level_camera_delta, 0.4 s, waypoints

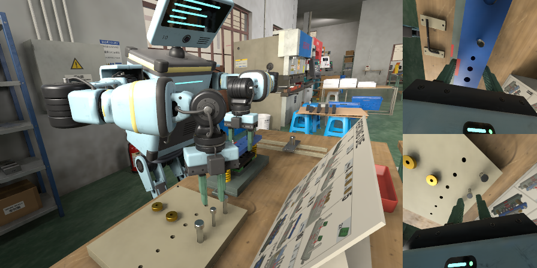R 11 271 406, 0 100 0, 97 0 24, 29. L 132 261 707, 0 100 0, 81 0 -59, 60. Base. Camera 377, -2 28 96, 100 6 0

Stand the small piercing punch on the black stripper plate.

R500525499500500500500 L500500500500500500512
